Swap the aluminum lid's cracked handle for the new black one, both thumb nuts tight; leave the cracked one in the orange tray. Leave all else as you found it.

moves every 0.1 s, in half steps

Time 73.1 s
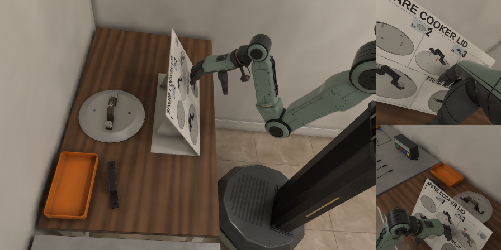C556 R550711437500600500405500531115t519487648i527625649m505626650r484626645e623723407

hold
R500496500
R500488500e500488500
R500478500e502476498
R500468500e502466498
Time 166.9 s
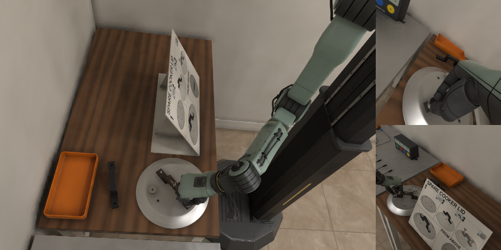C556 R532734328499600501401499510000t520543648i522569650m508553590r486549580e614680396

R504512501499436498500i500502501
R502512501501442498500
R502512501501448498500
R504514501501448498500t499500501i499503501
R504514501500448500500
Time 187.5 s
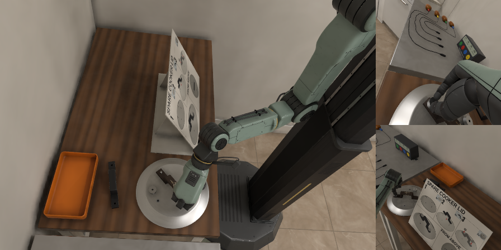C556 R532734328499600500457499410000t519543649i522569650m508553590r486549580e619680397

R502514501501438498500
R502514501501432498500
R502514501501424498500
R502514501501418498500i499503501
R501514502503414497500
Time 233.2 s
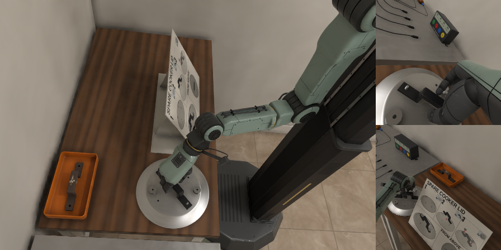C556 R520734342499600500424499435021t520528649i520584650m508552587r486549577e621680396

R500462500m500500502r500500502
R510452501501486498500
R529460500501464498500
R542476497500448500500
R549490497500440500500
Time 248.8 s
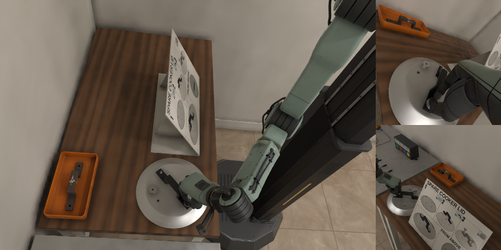C556 R533733329500600501436500576002t520542649i521574651m508553590r486548580e602679379

R499492502498446499500
R499494502498428499500t499501500i500496500
R501498502499420502500i501494499
R502498501499420502500
R500500500498426501500
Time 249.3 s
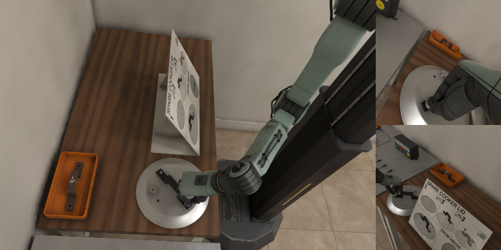C556 R533732329501600501402501518000t519543649i521570651m508553590r486548580e613680395

R498500499498432501500i500499499
R500500500498438501500
R499498502498446501500
R499498502498450501500
R500498500498450501500
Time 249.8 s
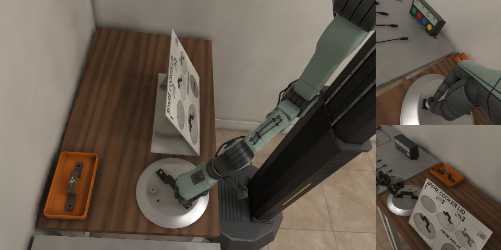C556 R533732329500600501405500468000t519543649i522569650m508553590r486548580e621679402

R500500500498450501500
R500500500498452499500
R500500500498452499500
R500500500500450500500
R498500501500450500500
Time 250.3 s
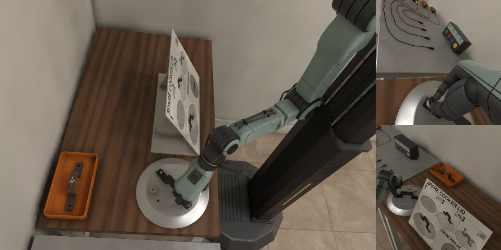C556 R533732329500600500434500425000t519543649i522569650m508553590r486548580e623679400

R498500501500450500500
R500500500500446500500
R500500500500440500500
R499502502501436498500
R500502500501428498500
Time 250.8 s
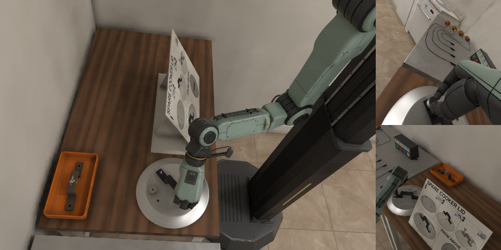C556 R533732329499600500484500401000t519543649i522569650m508553590r486548580e614680394

R498500499501422498500
R498500501501420498500
R499500502502418499500
R500500500502418499500
R501502498502424499500
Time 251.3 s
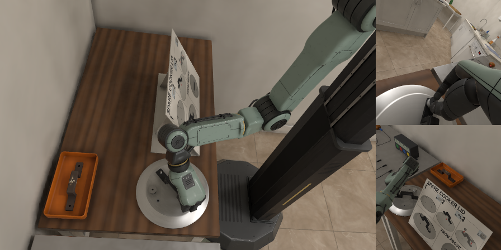C556 R533732329499600499551500414000t519543649i522569650m508553590r486548580e593678385

R500512500503442497500
R502518501
R501516502502526499500
R503516505502570501500
R501516504502588501500
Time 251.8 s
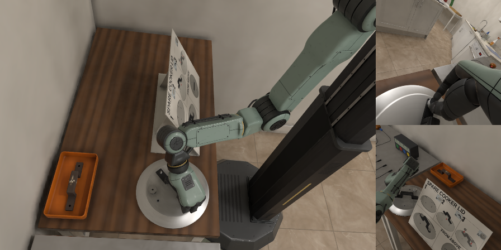C556 R533733329500600499545499411000t519543649i522568649m508553590r486548580e592678385

R499516504502590501500i499503501
R499516502504586501500
R499516502504582501500
R499516504502576501500i499503502
R500516506502570501500
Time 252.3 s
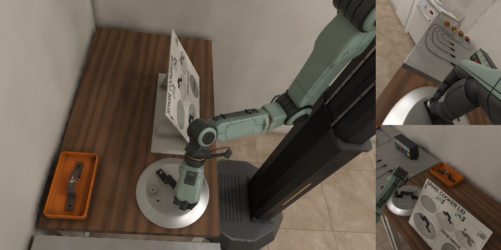C556 R533733329500600499471499404000t519543649i522568650m508553590r486548580e613680394

R501516504502564501500
R501516504502556501500i499504501
R501516504504552499500
R501518502504552499500
R501518502502550499500i499504500
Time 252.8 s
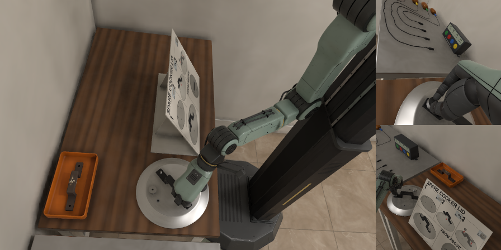C556 R532733329500600499428499431000t519543649i522568650m508553590r486548580e623679400

R503516505502548499500i499506501
R503516505504550499500
R503516505504550499500
R501516504502550499500
R501516504502552499500i499506501
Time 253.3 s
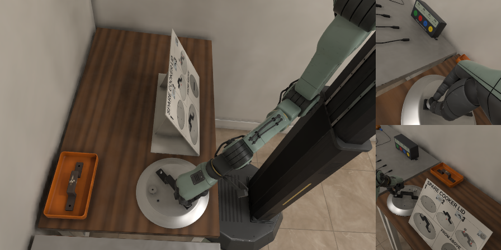C556 R533733329499600499404499471000t519543649i522568650m508553590r486548580e622679403

R501516502502554499500
R501516502503556497500
R501514504503562497500
R501514504502566499500i499507502
R501514502502574499500
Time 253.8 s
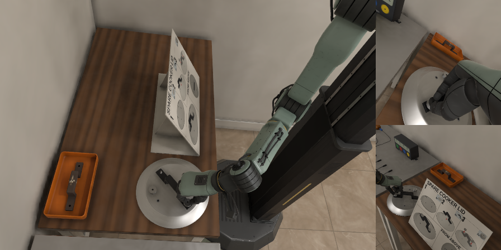C556 R533733329499600499404499527000t519543649i522568649m508553590r486548580e614680397

R501514502501580496500
R501514502501586496500i498508503
R501514504503588497500
R501514504503562497500i498509503
R501514504503526497500
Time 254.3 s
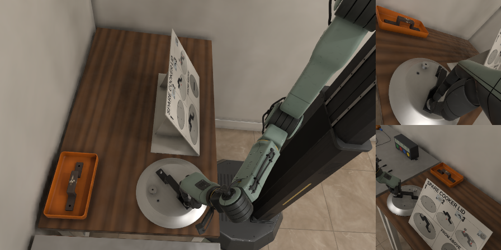C556 R533733329499600499441500581000t519543649i522567650m508553590r486548580e602679379

Ri498511502
R501516504501502498500
R499510502i499503500
Ri500500499
R499502504502490501500
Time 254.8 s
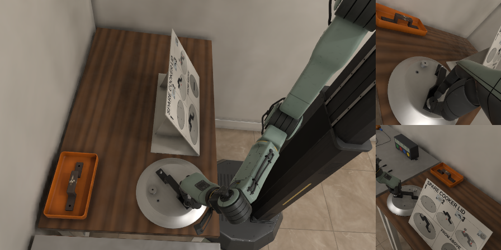C556 R533734329500600500441500581001t519543649i521574651m508553590r486548580e601679378

R499492504502474501500i500499500
R498490501500452500500i500498500
R500494500499432502500i501496500
R502498501498422501500i501496499
R501500502498420501500
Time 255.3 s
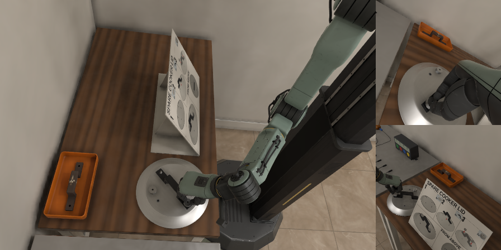C556 R533733329501600501410501544000t519543649i522571651m508553590r486548580e610680390

R499498502497424503500
R498498499497430503500
R498500499498436501500
R500500500499442502500
R502498501498448501500
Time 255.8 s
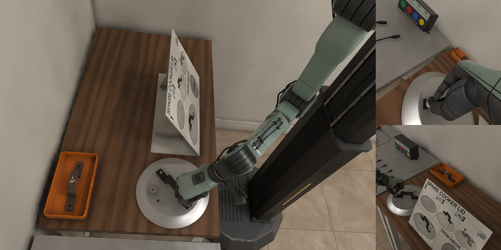C556 R533733329501600501402501480000t519543649i522570650m508553590r486548580e620679402

R500498500498450501500
R499500502498450501500
R498500501498452501500
R498500499499452502500
R500500500500450500500
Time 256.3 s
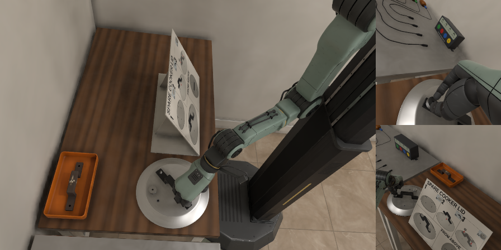C556 R533732329499600500425500434000t519543649i522570650m508553590r486548580e623679402

R500500500500450500500
R500500500500450500500
R499500502501446498500
R499500502501442498500
R500500500500438500500
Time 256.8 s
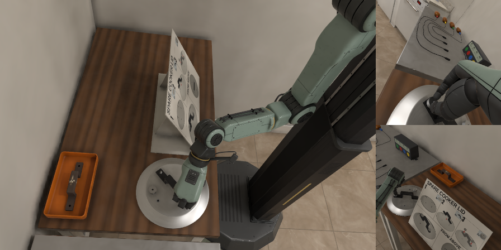C556 R533732329500600500462500407000t519543649i522570650m508553590r486548580e617680396

R498500499500432500500
R498500501501424498500
R498502499501420498500
R500500500502418499500
R500500500502418499500
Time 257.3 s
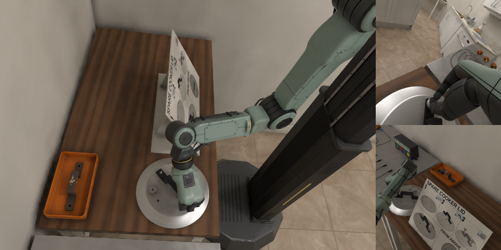C556 R533732329499600499533500406000t519543649i522570650m508553590r486548580e598679388

R500502500503420497500
R500510500503436497500
R500518500502460499500
R501516502502510499500
R503516505502560499500
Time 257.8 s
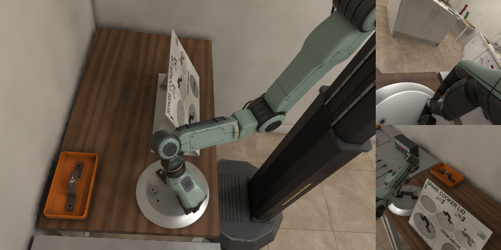C556 R533733329500600499563499422000t519543649i522568650m508553590r486548580e587676382

R501516504502586501500i499502501
R499516504502590501500
R499516504504588499500
R499516502504584499500
R499516502504578501500
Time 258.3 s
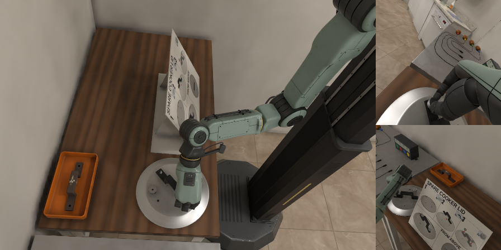C556 R533733329501600499495499400000t519543649i522569650m508553590r486548580e608680392

R501516504502570501500i499502501
R503516505502566501500
R503516505502560501500i499503501
R501516504502554501500
R501516504504550499500i499503500
